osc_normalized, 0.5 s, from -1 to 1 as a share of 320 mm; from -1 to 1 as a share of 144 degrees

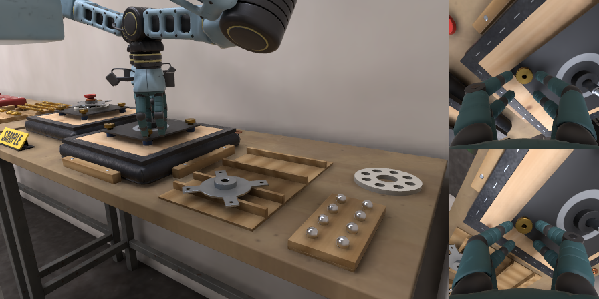R 290 -111 88, 0 0 -100, 75 66 0, 33, tips 18 -25 131, 19 25 131, -19 23 130, -19 -23 131. L 410 57 87, 0 0 -100, -62 -78 0, 34, tips 19 25 131, 19 -25 131, -19 -23 131, -19 23 130. Base. Camera -182 -669 255, 76 58 -30, 60 -80 -3

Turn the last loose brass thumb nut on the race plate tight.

[0.013, 0.054, 0.003, -0.001, -0.003, 0.398, 0.41, 0.000, 0.000, 0.000, 0.000, 0.000, 0.000, 0.000, 0.000, 0.000, 0.000, 0.000, 0.000, 0.002, -0.057, 0.001, 0.002, 0.001, 0.426, 0.41, 0.000, 0.000, 0.000, 0.000, 0.000, 0.000, 0.000, 0.000, 0.000, 0.000, 0.000, 0.000, 0.000, 0.000, 0.000]
